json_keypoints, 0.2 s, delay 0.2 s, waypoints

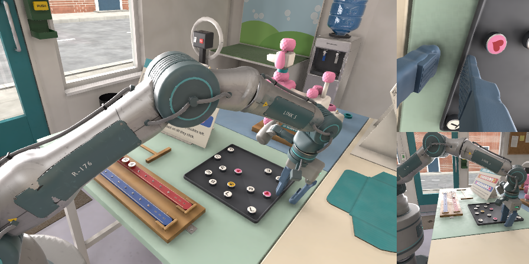R 668 -255 839, 1 17 -98, 0 98 17, 28. Base. Camera 44 -446 1370, 66 56 -50, 66 -75 4
{"arm": {"points": [667.4, -276.0, 956.9, 668.1, -279.0, 834.5, 667.9, -231.3, 842.9]}, "base": [0.0, 0.0, 0.000]}

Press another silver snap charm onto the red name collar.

{"arm": {"points": [667.4, -292.9, 957.0, 668.1, -296.0, 834.6, 668.0, -248.4, 842.9]}, "base": [0.2, -0.7, 0.000]}
